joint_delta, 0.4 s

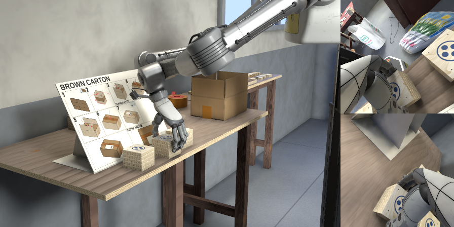R joints 40 36 -42 66 63 -61 -44, 709 -313 47, 1 -28 -96, 44 86 -25, 74, tips 11 6 134, 25 96 136, 7 96 136, -12 95 131. L joints 53 29 -75 88 78 -92 -146, 545 100 46, 16 -24 -96, 83 -49 26, 74, tips 11 -5 134, 25 -95 136, 6 -95 135, -11 -94 131. Torso joints 841. Base. Camera 429 1490 485, 7 -97 -24, -100 -7 0

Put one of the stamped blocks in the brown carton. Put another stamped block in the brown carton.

R500500500499500500500482t501529497i499485499m500493499r500496500 L500500500500500500500481t502467497i499516500m500509499r500506500 B500500500
